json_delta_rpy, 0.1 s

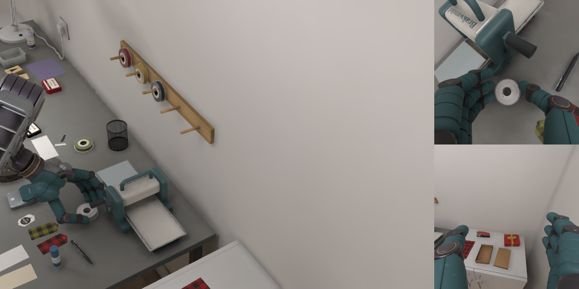R 624 81 576, 60 77 -22, 80 -60 7, 202, tips 0 -119 232, 37 116 235, 0 116 235, -37 116 235. L -5 912 42, 60 16 -78, -5 -97 -23, 64, tips 0 47 231, 37 -46 235, 0 -46 235, -37 -46 235. Camera 632 -354 1539, -11 74 -66, 98 19 4

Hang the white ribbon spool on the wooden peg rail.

{"left": {"position": {"x": 0.0, "y": 0.0, "z": -0.5}, "grip": 0.28, "thumb": {"thumb_x": 0.0, "thumb_y": 1.7, "thumb_z": -0.2}, "index": {"index_x": 0.0, "index_y": 1.3, "index_z": 0.2}, "middle": {"middle_x": 0.0, "middle_y": 1.3, "middle_z": 0.2}, "ring": {"ring_x": 0.0, "ring_y": 1.2, "ring_z": 0.2}}}
